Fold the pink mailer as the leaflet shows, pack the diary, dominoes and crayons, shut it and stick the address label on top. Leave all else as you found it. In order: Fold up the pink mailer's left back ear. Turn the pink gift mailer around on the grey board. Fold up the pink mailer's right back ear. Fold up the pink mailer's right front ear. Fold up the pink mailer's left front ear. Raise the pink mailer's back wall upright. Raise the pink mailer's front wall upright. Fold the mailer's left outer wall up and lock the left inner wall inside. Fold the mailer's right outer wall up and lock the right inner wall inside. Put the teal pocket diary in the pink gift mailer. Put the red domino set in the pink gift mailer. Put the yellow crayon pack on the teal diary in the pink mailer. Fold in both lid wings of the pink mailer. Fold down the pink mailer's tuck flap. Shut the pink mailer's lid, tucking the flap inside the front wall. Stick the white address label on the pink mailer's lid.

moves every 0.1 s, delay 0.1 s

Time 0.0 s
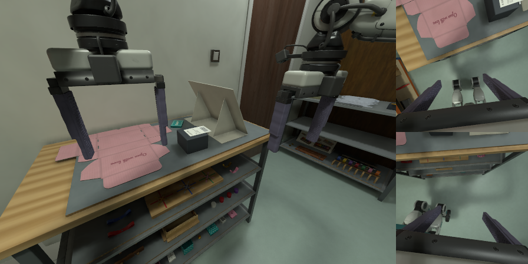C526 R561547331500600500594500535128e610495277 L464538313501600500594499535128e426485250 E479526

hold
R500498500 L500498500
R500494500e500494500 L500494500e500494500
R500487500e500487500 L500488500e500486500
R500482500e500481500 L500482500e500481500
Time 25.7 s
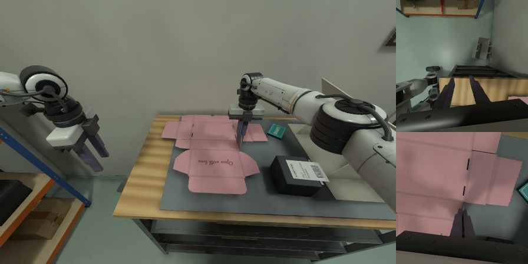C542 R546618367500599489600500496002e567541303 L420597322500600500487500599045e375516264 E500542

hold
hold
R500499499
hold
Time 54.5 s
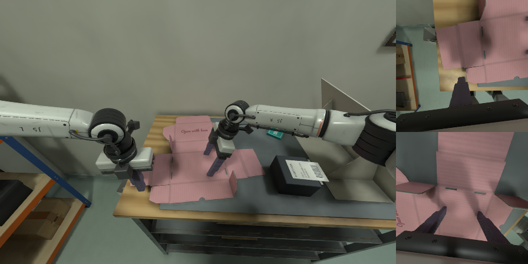C542 R509625341471596497509500400095e587545298 L452615309500600500600500509000e388520282 E500542

hold
hold
R501515499 L499509501
R501516499 L498518501
L497522502e501507503
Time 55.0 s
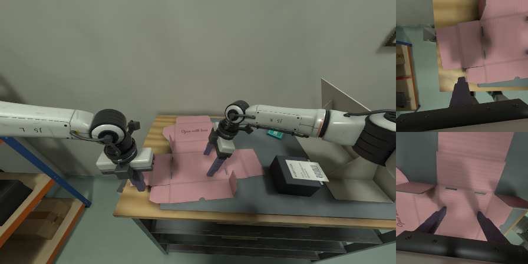C542 R509625341470595497509500400095e587545298 L452616310500600500600500509000e388521282 E500542

L498521502e501507503
L500519502e502508504
L503515502e504506505
L506509502e505502505
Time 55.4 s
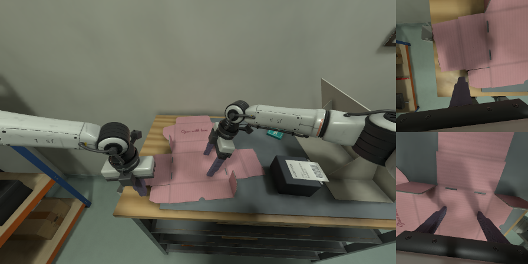C542 R509625341470596497509500400095e587545298 L451625310500600500600500509000e389524284 E500542

L508503502
L507501502
L505501502
L504501502
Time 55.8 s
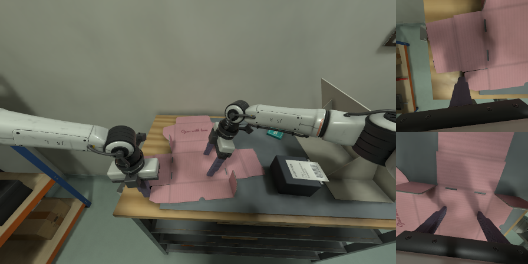C542 R509625341470595497509500400095e587545298 L454627310499600500600501509000e392525286 E500542

hold
hold
L503500502500500496500
L504499502501500492500
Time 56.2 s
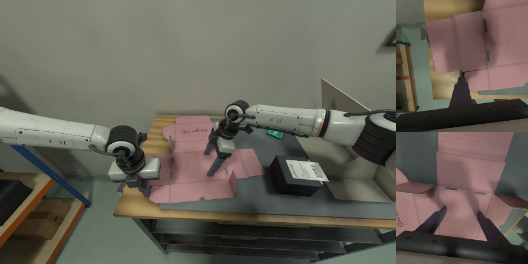C542 R509625341471596497509500400095e587545298 L454627310499600500600501509000e393525287 E500542

L504498502501501488500
L504496502501501484500
L504495501501500482500
L505493501502500482500
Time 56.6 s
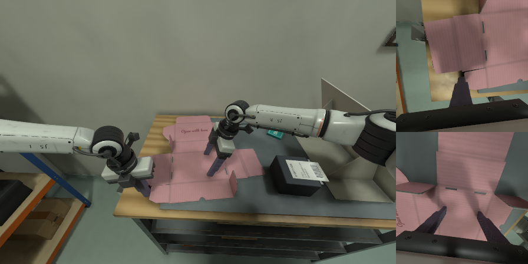C542 R509625341471596497509500400095e587545298 L454626310514599501599486509000e384527279 E500542

L506490502501500486500
L507487502501500492500
L509485502500501496500
L511484502
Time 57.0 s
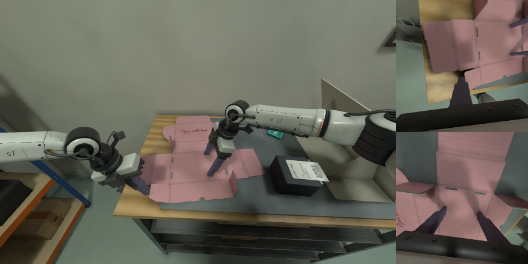C542 R509625341471596497509500400095e587545298 L456622310533594503594467509000e376530270 E500542

L514486502
L517488503e507491509
L520491503e511492513
L523495503e514493516
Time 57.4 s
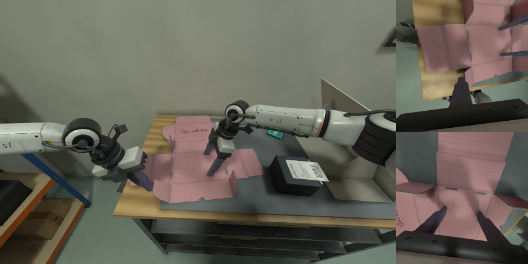C542 R509625341470596497509500400095e587545298 L461615311534594503594466508000e377528272 E500542

L526498504
L527500505
L527504504
L525508503
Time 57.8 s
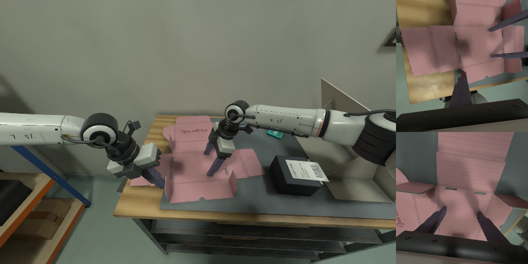C542 R509625341470596497509500400095e587545298 L471613312534594503594466508000e384525280 E500542

L522513503
L519517503
L516519503
L512519502
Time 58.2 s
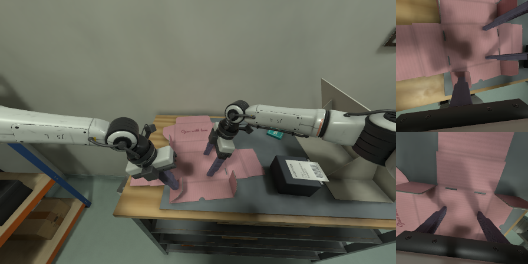C542 R509625341470595497509500400095e587545298 L481618312534594503594466508000e393527287 E500542

L507515502
L503510502e504501503
Re499502500 L501506502
L500503502
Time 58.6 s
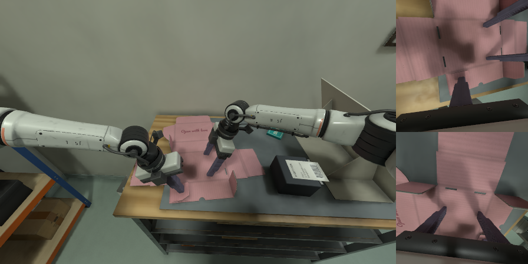C542 R509625341471596497509500400095e587545299 L485623313534594503594466508000e396530290 E500542

L499495501
L497485501
L495477501
L494476500500497500500
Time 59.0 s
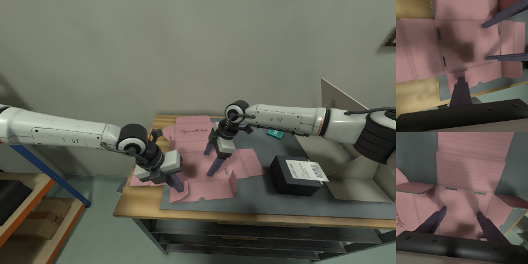C542 R509625341470595497509500400095e587544299 L484620312534594503594466508000e395528289 E500542

L497486494499485501500
L501497487499471501500
L504503482498464501500e502509503
L504503481498461501500e504521507
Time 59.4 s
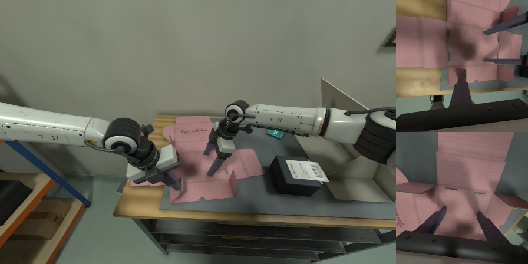C542 R509625341470596497509500400095e587544299 L483614309532594510590467529000e393523287 E500542

L502503481498459501500e514517512
L502503481498458501500e521511516
L497505484498458501500e524508516
L488507490498458501500
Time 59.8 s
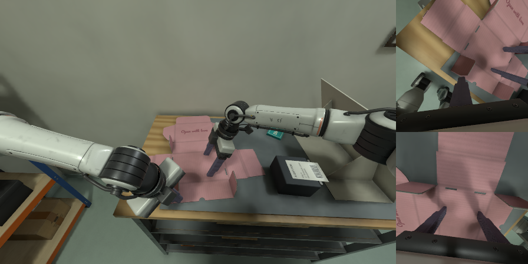C542 R509625341470596497509500400095e587544299 L484615300520595524558469575000e399530292 E500542

L481509496498458501500
L476511499498458501500
L481509501499469501500
L491505501499486500500
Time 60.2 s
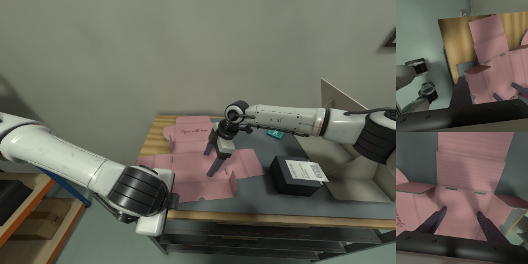C542 R509625341470596497509500400095e587544299 L477618297502596528503472596000e405535295 E500542

hold
hold
L500501501500500501500
hold
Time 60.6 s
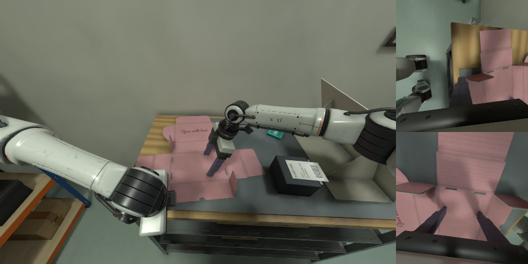C542 R509625341470596497509500400095e587544299 L474619297498596528491472596000e405537295 E500542

L500501502
hold
hold
L500501504
L500501508
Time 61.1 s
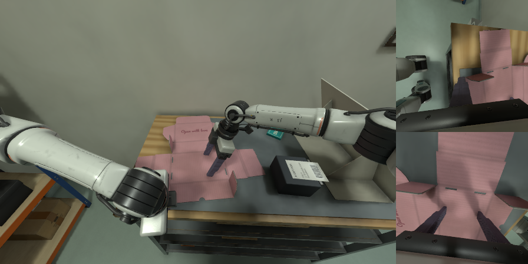C542 R509625341470596497509500400095e587544299 L474619297497596528492472596000e405537295 E500542

L500498511498499499500
L499494512495499499500
L498489513493500499500
L499486514491500499500
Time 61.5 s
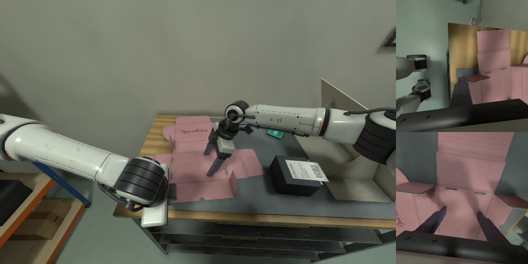C542 R509625341470596497509500400095e587544299 L474618300498597525490475596000e403536294 E500542

L498484519490500499500
L498484524489500499500
L498486528488500499500
L498489531488500499500
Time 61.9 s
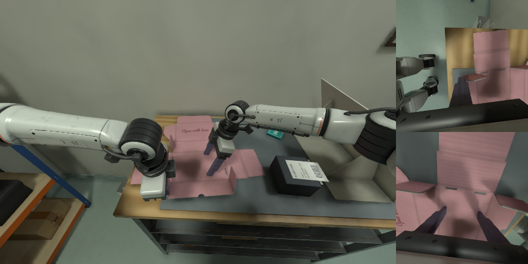C542 R509625342470595498508500400095e587544299 L474611306499600508491492599000e400532293 E500542

L498495532489500499500
L497501531490500499500
L497506529491500499500
L497510525493500500500
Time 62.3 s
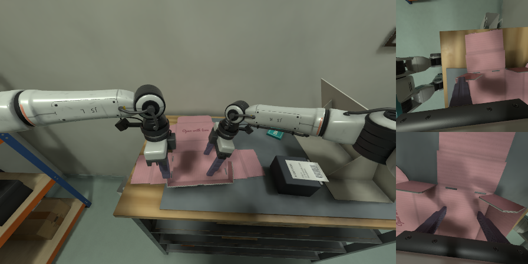C542 R509625342470595498508500400095e587544299 L473606318501599490491510599000e404532295 E500542

L498512518495500500500e511503505
L498513510e506504503
L499506497502500501500e496499498
L500495482506500501500
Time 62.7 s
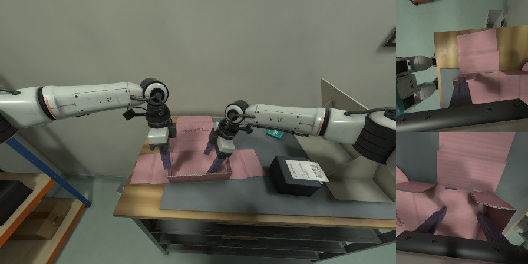C542 R509625342470595498508500400095e587544299 L472608325502598483491518598000e408534297 E500542

L499488493507510501500
L496485524506525502500
L495489545505535503500
L496495552505538503500
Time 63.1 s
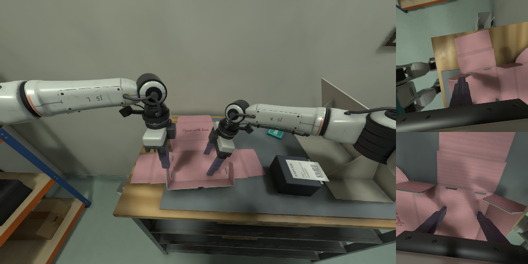C542 R509624342470595498508500400095e587544299 L471602326499600492508508599000e407529296 E500542

L495500553506538503500
L495502553506538502500
L495502554506538502500
L496501554507539503500
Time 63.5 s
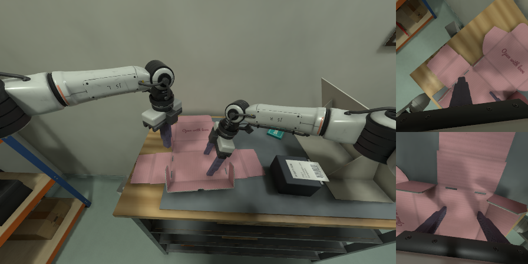C542 R509624341470595498508500400095e587543299 L469601348494600502560502580000e416529299 E500542

L496501554507539503500
L496502554507538503500
L497508547506533502500
L499517536505526502500
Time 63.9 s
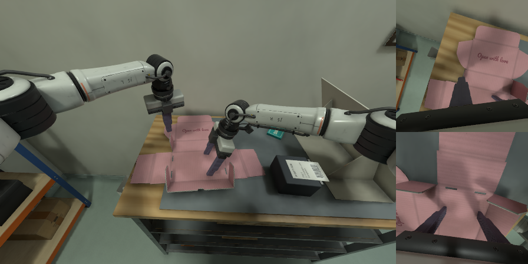C542 R509624341470595498508500400095e587543299 L467600370495599515594499535000e425531302 E500542

L500527521503517501500
L500535508
L500534501
L501526499501500500500
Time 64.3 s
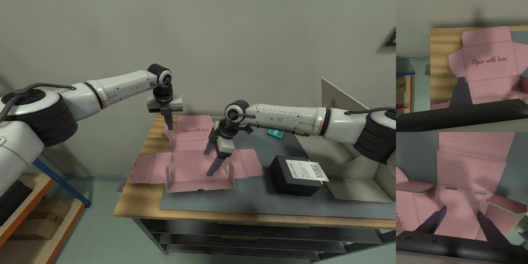C542 R509624341470595498508500400095e587543298 L467610380498598520600500509000e430538303 E500542

L501515499
L500507500
hold
hold
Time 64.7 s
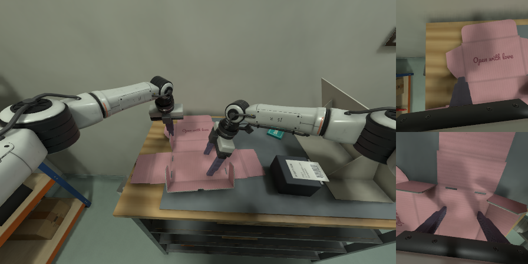C542 R509624341470595498508500400095e587543299 L467617379498598521600500509000e429541302 E500542

hold
L503501501500501500500
L505501499500502500500
L504498495500502500500
L501494492
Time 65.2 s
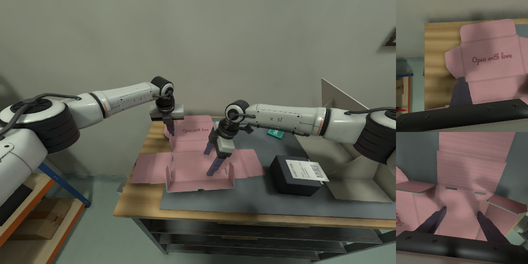C542 R509624341470595498508500400095e587543299 L468617378499598521600500508000e429541302 E500542

L500490491
L501488489
L501487486
L501489481
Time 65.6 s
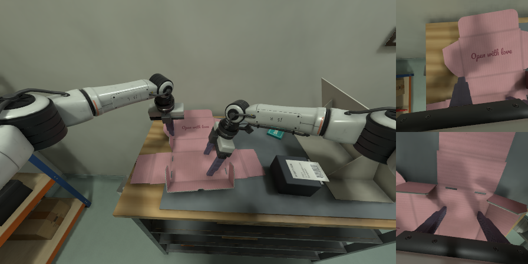C542 R509624341470595498508500400095e587543298 L468613375499598522600500507000e423538301 E500542

L501493477
L502496475
L502501473e487492496
L502505472e488494496
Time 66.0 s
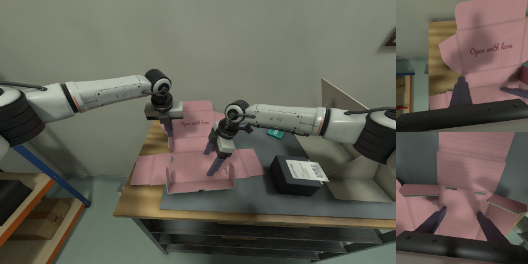C542 R509624341470595497509500400095e587544299 L469607367499597523600499507000e416534300 E500542

R501516498 L501511473
L500515476
L500519479
L499520483
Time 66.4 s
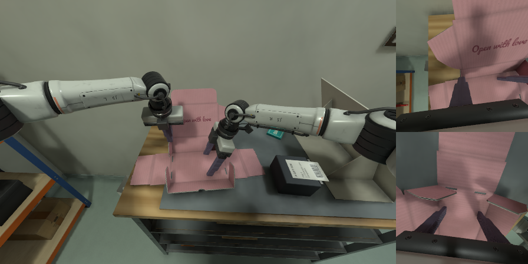C542 R509624342470595497509500400095e587544299 L470606357499597523600499507000e410531298 E500542

L499520487
L498519492
L497516500
L497513507
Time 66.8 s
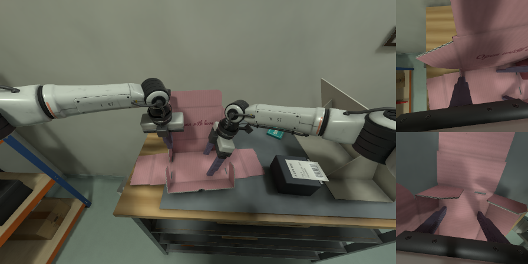C542 R509624342470595497509500400095e587544299 L470608350499598522600500507000e408532297 E500542

hold
hold
hold
L498515500
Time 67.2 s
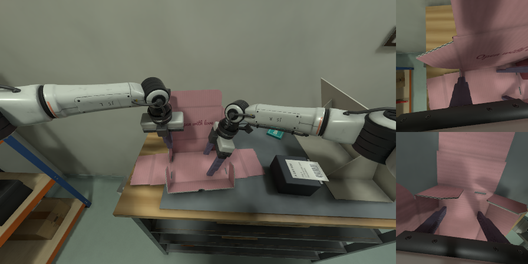C542 R509624342470595497509500400095e586544299 L470607351499598521600500507000e409532297 E500542

L499515496
L500515494
L500513495
L500511498
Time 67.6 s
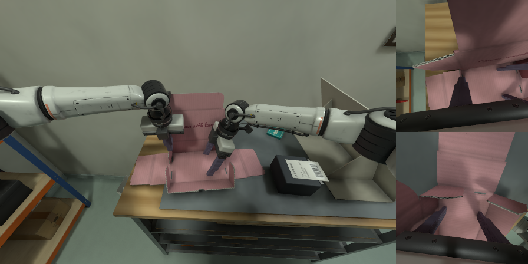C542 R509624342470595497509500400095e587544299 L471609348499598521600500507000e408532297 E500542

hold
hold
R504497496500500496469
R507479494500500493500
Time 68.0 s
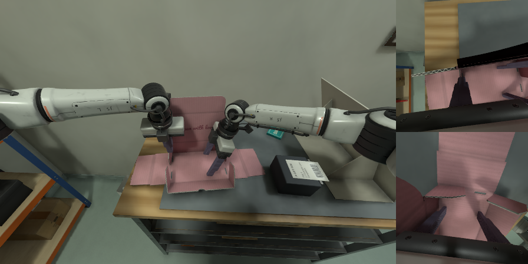C542 R509624341470595497509500400095e587544299 L471609347499598521600500507000e408532297 E500542

R506460495501500493500
R507455495501500492500
R509459493500500492500
R513467490500500492500
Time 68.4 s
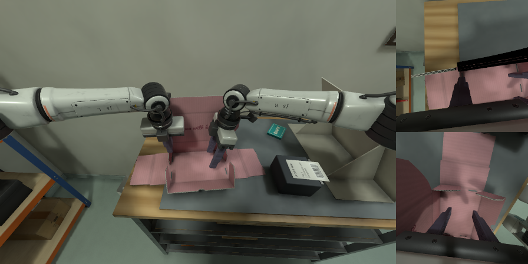C542 R512610338481598498509500400064e587534299 L471609347499598521600500507000e407532296 E500542

R522481483500500492500
R530495475500500492500
R534503471500500492500
R532504472500500493500
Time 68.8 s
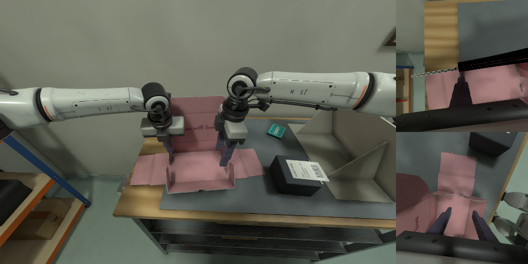C542 R521601330493600500509500400064e592526296 L471609347499598521600500507000e408532296 E500542

R520503483499500495500
R507502495
hold
hold
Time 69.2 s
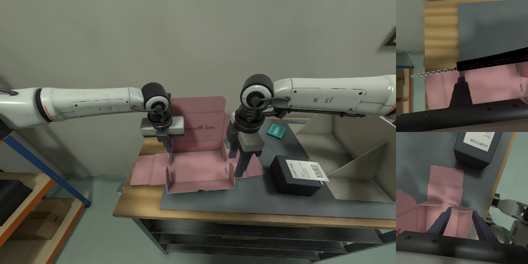C542 R530602322500600500509500400064e598524292 L471609347499598521600500507000e407532296 E500542

R500502501500500500500
R500504501
R499516500e498504502
R498527501500501500500e497507503
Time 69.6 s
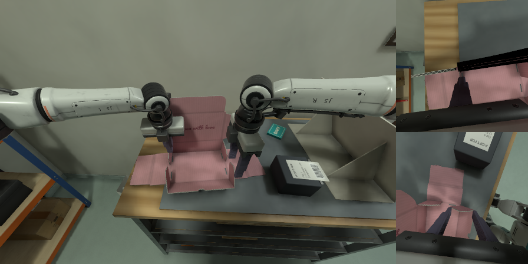C542 R530602322500600500509500400064e598525292 L471609347499598521600500507000e408532296 E500542

R499519506e497508503
R499503512e495502503
R498496518
R498494524
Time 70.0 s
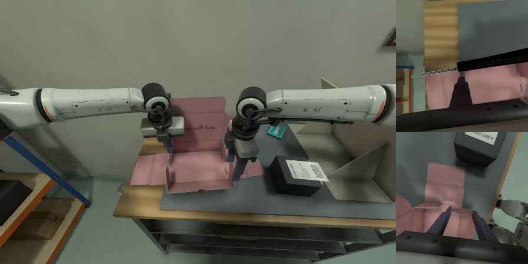C542 R530609324500600500508500400064e596527294 L471610347499598521600500507000e407532296 E500542

R498498527
R498501526
R498506526
R498510525501500500496
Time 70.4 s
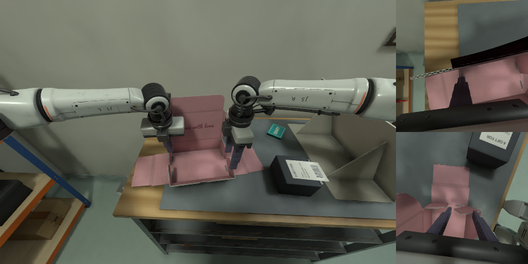C542 R529607335500600499508499400064e592527296 L471610347499598521600500507000e408532296 E500542

R499513519
R499514512501500500488
R500514506
R501513502
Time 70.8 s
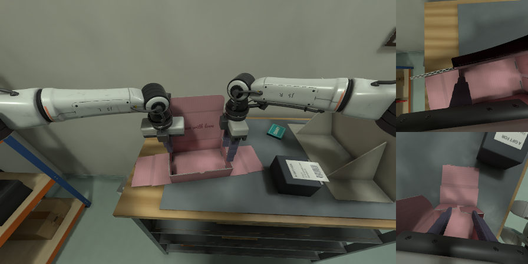C542 R528609343500600499508499400052e587530299 L471610347499598521600500507000e408532296 E500542

R501514499
R501515498
R501515497
hold
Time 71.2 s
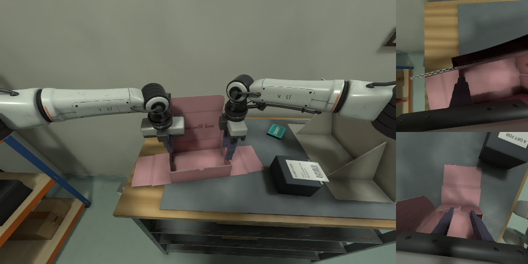C542 R527610344499600500508500400051e586530299 L471610347499598522600499507000e408532296 E500542

hold
R501508497
R502503498500499499500
R502502504500497499500
R503503510501495500500
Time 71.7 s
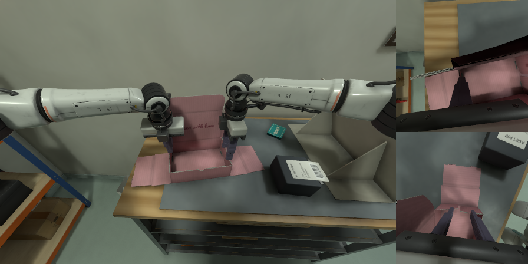C542 R528609344500600499509499400052e586530299 L471609347499598521600500507000e408532296 E500542

R502506509501496500500
R501509505
R500512502
R500514502
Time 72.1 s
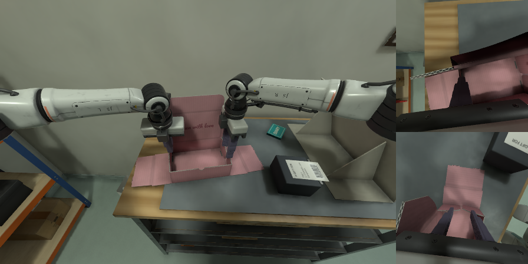C542 R528610346500600499513499401052e585531300 L471609347499598522600500507000e408532296 E500542

R500515502
hold
hold
L495495497496499500500
L488484492494499500500
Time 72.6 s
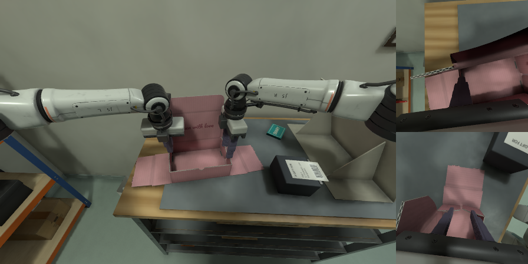C542 R528610346501600499513499401052e585531300 L471609347499598522600499507000e408532297 E500542

L474485489494498499500
L461495486494498499500
L454502485494498500500
L454504485494498500500
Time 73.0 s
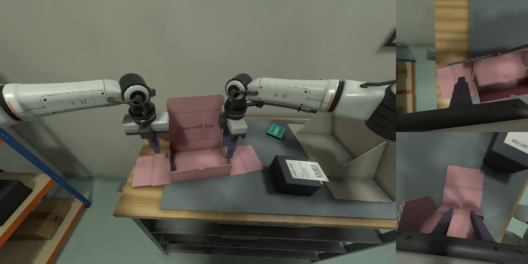C542 R528610346501600499513499401052e585531300 L458604341499599513600499510000e399530292 E500542

L455509487493498500500
L457516489493498500500
L462520493494499500500
L469521495496499500500
